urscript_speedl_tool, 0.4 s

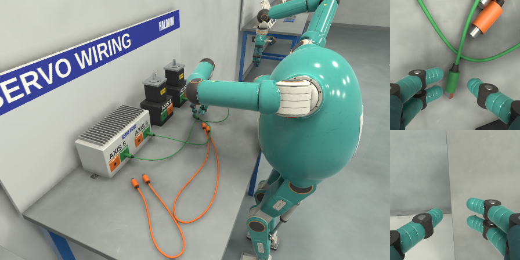R 355 503 1425, -1 100 0, -40 -1 -92, 27, tips 0 -22 145, 12 21 147, -12 21 147. L 15 656 1112, -16 98 -11, -67 -19 -72, 27, tips 0 23 145, 12 -21 146, -12 -22 146. Base. Camera 699, 0 57 82, 100 0 0

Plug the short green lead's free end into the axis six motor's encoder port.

speedl(in_tool([0.000, 0.000, 0.000, 0.00, 0.00, 0.00]), a=5) # right
rq_move(202) # right
set_thumb([0.000, 0.000, 0.000]) # right
set_index([0.000, 0.000, 0.000]) # right
set_middle([0.000, 0.000, 0.000]) # right
speedl(in_tool([-0.001, -0.014, 0.025, -0.66, -0.17, 0.34]), a=5) # left
rq_move(202) # left
set_thumb([0.000, -0.004, 0.000]) # left
set_index([0.000, 0.005, -0.001]) # left
set_middle([0.000, 0.004, -0.001]) # left
set_base([0.000, 0.000, 0.000])
